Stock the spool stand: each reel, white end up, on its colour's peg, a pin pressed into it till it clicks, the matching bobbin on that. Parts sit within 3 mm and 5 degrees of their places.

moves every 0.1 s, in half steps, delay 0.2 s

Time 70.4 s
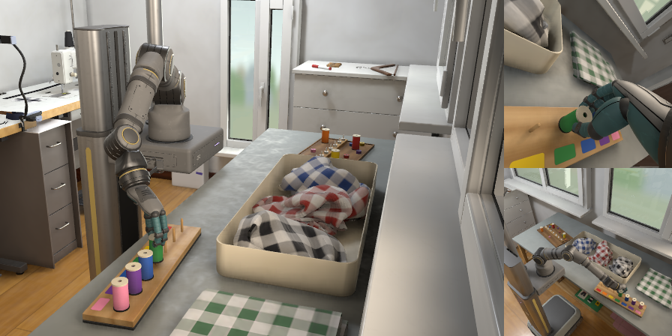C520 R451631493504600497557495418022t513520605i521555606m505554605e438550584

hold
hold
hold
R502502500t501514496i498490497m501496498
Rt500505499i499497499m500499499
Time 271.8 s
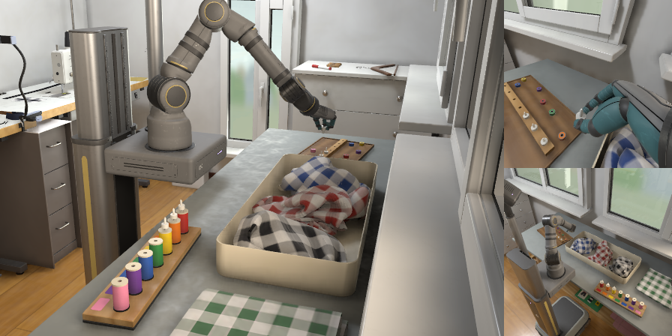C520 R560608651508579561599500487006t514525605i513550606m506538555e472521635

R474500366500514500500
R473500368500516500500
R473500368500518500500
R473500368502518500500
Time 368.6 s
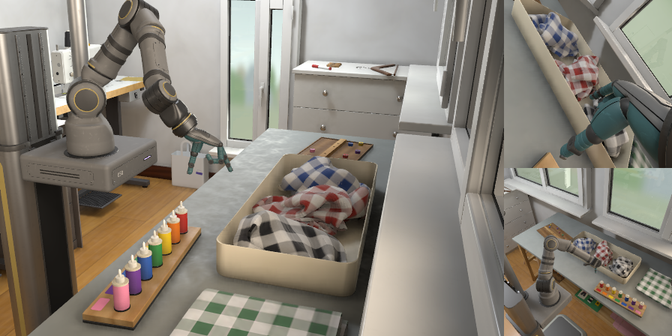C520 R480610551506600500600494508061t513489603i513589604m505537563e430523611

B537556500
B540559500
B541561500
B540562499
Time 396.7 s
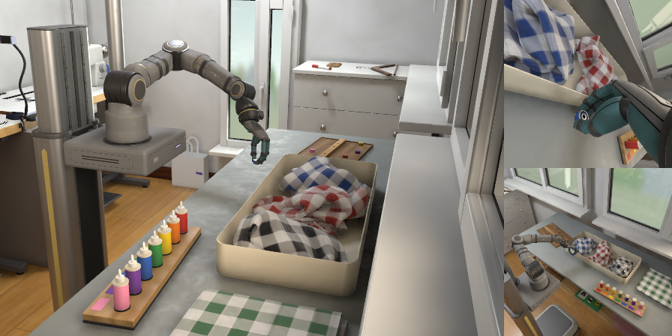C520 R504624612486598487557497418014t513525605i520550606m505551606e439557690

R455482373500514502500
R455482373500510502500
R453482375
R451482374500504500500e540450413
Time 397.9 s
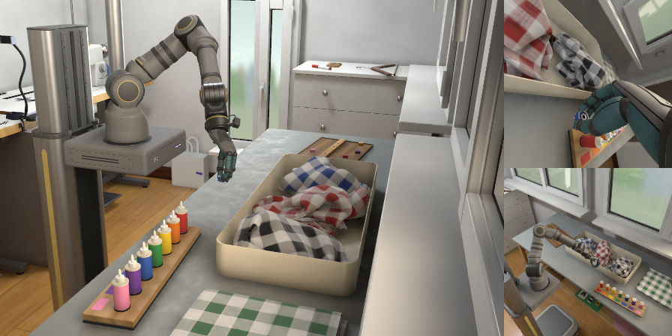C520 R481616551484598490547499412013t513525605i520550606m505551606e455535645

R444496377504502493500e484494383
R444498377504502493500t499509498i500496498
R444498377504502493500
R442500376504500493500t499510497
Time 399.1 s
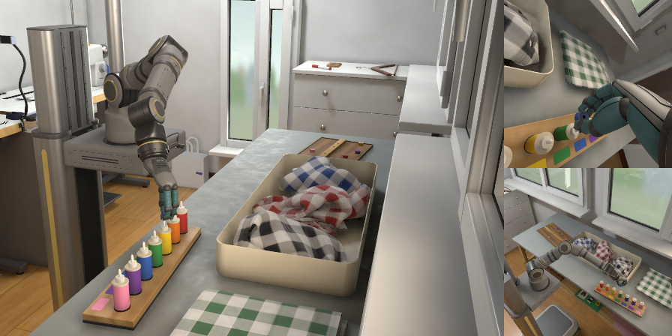C520 R455616491497600499545501411013t512525605i520550605m505551605e442550590

R470518439492500492500
R481516460491500494500
R493508480493500496500t501509498m500495498
Rt501508498i499498499m500496498
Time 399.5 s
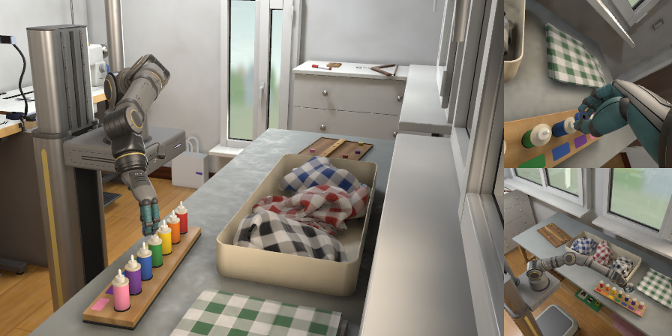C520 R449618480501600497545497411013t512525605i520550605m505551605e433559580

R500500500
hold
hold
hold
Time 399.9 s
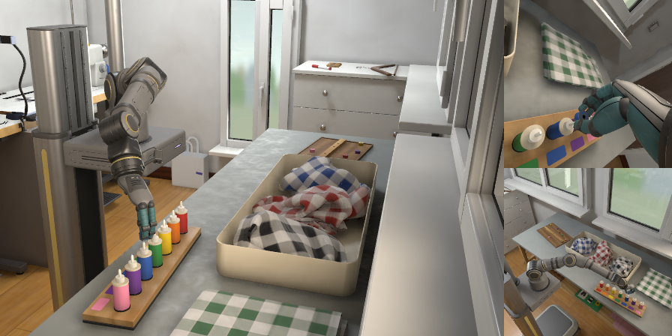C520 R449619479502600496545495411013t513525605i520550605m505551605e433559580

hold
hold
R503500503
hold
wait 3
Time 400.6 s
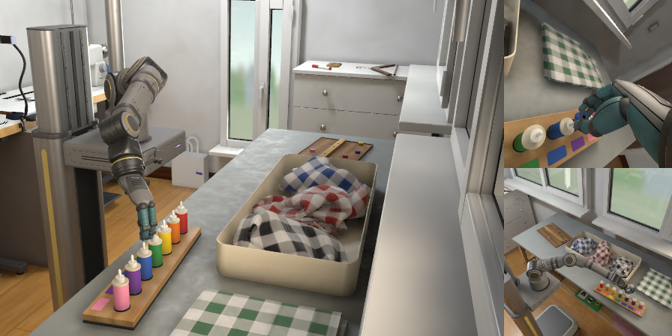C520 R449619479502600496545495411013t513525605i520550605m505551605e433559580

R498504501
R495508503
R495512505
R497514503
R500516502
R500518502
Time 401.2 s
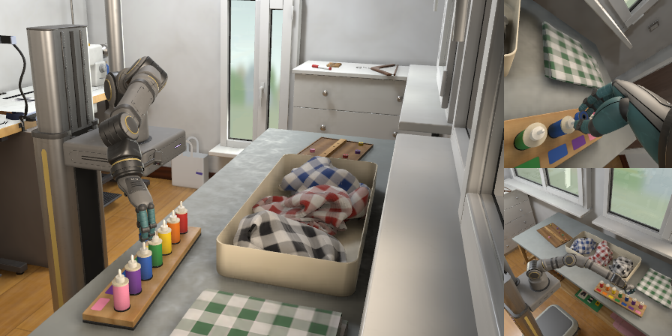C520 R448620480502600496545495411013t513525605i520550605m505551605e433559580

R500520500
R500520500
R500516500
hold
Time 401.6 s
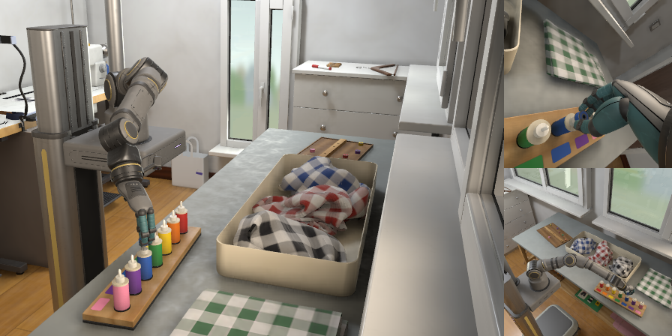C520 R448624480502600496545495411013t513525605i520550605m505551605e433560580

hold
hold
Rt500506499i500498500m500497499
R502500500t500502500i500499500m500499500
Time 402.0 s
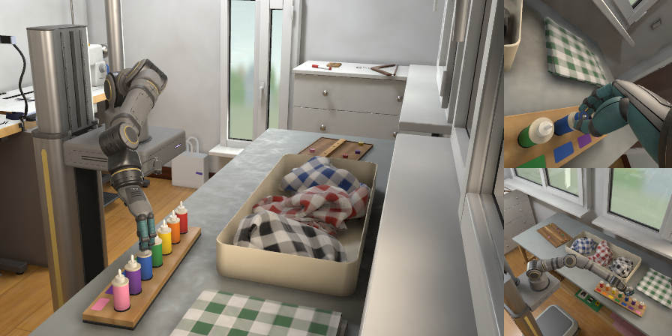C520 R448625480502600496545495411013t513525605i520550605m505551605e433561580

Rt500499500i500501500m500501500
Rt500499500m500501500
Rt500498500i500502500m500502500
R500500500t500498500i500503500m500503500
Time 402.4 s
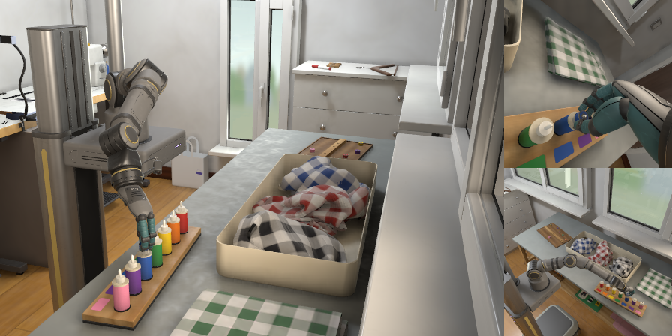C520 R448625480502600496545495411016t513524605i520551605m505552605e433561580

Rt500495500i500506500m500506500
R500496502t500495499i500507500m500506499
R501476502t500497499m500505500
R503454505500496500500m500502500
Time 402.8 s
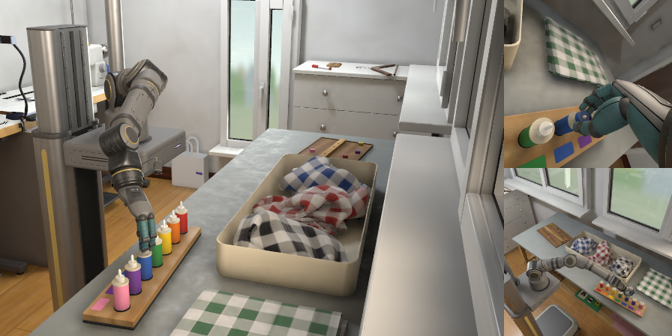C520 R448625480502600496545495411023t512520605i520555605m505557605e433561580

R510434517500482500500
R521430532500468500500i500501500e500456516
R533438549500456500500e504450524
R542454564500452500500
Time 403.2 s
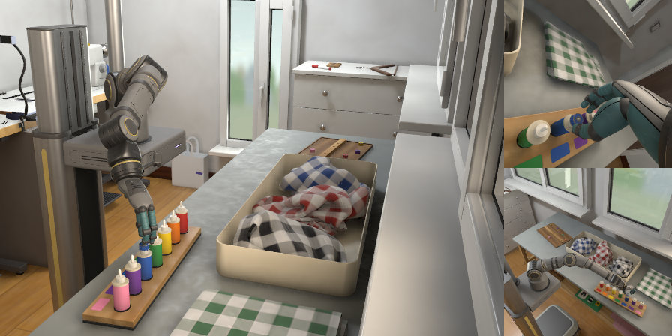C520 R449618481502600496549495413029t512519604i520559605m505560605e433556581

R548468574500450500500
R549480578500450500500
R551488583502450500500
R553494583502450500500
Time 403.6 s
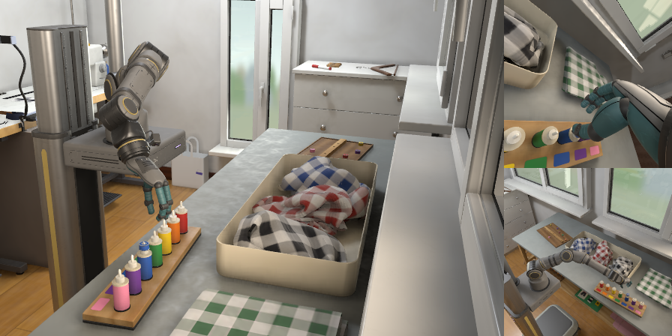C520 R455611491503600496570495429029t512518604i520560605m505560605e434547586

R556498588502450500500
R556500588500450500500
R558500591500450498500e515472532
R559498593502450499500
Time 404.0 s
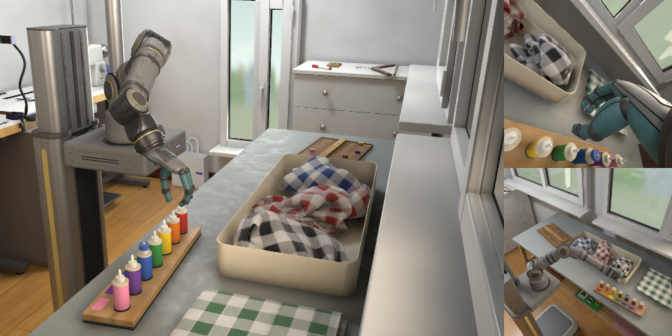C520 R463610503504600497586495448029t512518604i520560605m505560605e435542590

R562498598502450500500
R565498603502450500500
R569500610500450500500
R570500614502450500500
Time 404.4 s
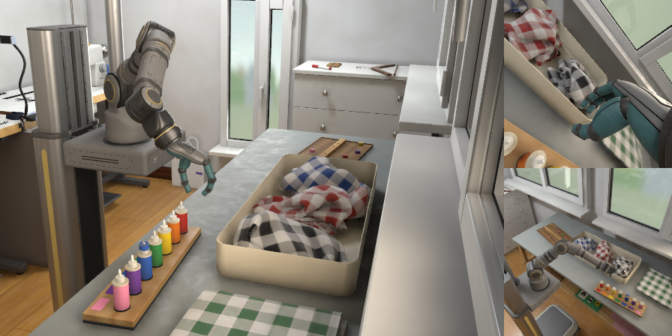C520 R474610520505600499597495478029t512518604i520560605m505560605e438536597

R573500619500452500500
R575500622502454500500
R574500624500458500500e516476551
R574500626502462500500
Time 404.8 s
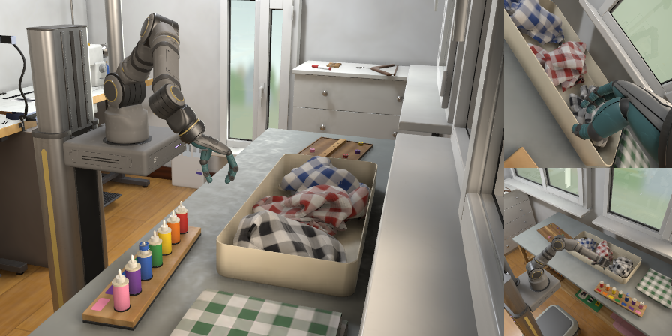C520 R485610539505600500600495505029t512518604i520560605m505560605e439531605

R571500627500468500500
R571500627500474500500
R569500629500480500500
R569500629502484500500
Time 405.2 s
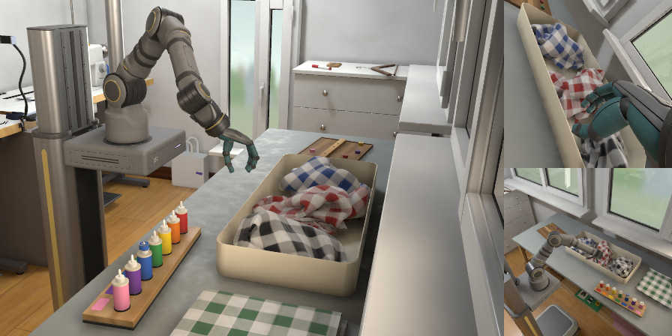C520 R497610560505600501596495526029t512518604i520560605m505560605e441527613

R566500630502490500500
R566500630
R564500631e497484555
R562500631e499488553
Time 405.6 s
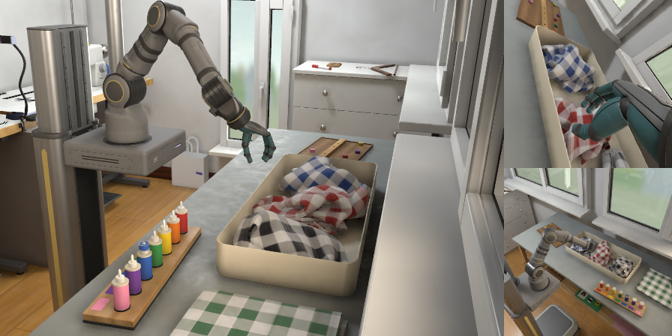C520 R508610581504600502594495534029t512518604i520560605m505560605e441524622

R560502632
R560502632
R558502632
R557502634500502498500
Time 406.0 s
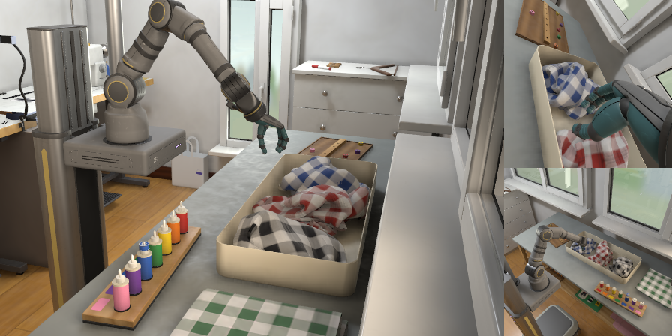C520 R518611603504600502594495535029t512518604i520560605m505560605e440522630

R555502633500504498500
R555502635500506498500
R553502635500508500500
R550502636500508500500
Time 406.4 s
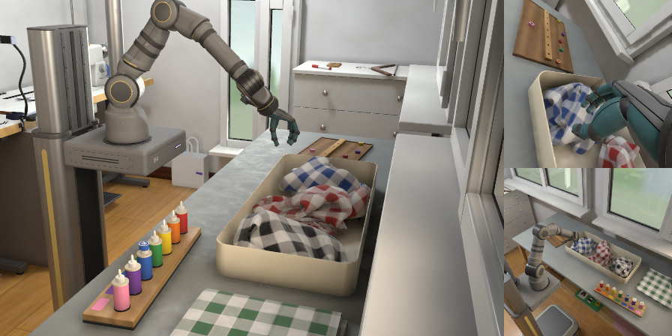C520 R528611625505600502594495533029t512518604i520560605m505560605e441522637

R550502636500510500500e517520570
R550502636500512498500e517528581
R550502636500514498500
R549504636500516498500
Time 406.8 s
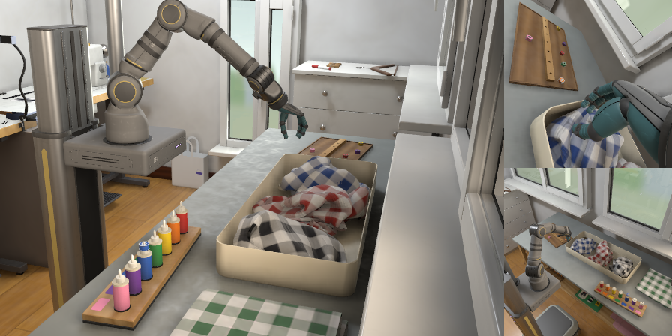C520 R536612647504600501596495529029t512518604i520560605m505560605e444525647

R549508636500520500500
R549516634500522500500
R549530632500526498500
R547546627500528498500
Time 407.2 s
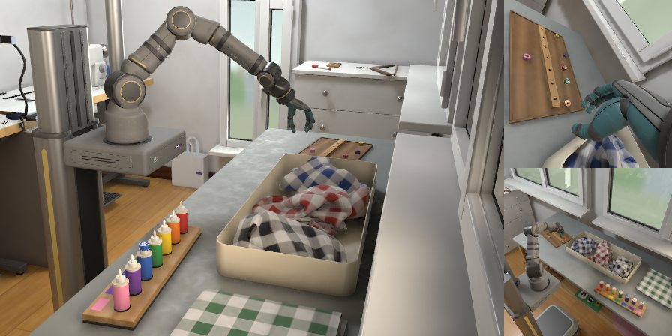C520 R544613669504600501598496520029t512518604i520560605m505560605e447534664

R540568613500532498500
R532588595500532498500
R519594563500524498500
R510584533
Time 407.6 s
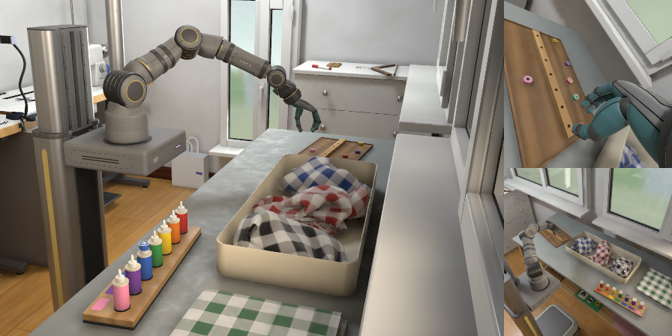C520 R551621690504600500600496504029t512518604i520560605m505560605e449554680

R503556513
R501528502
hold
hold
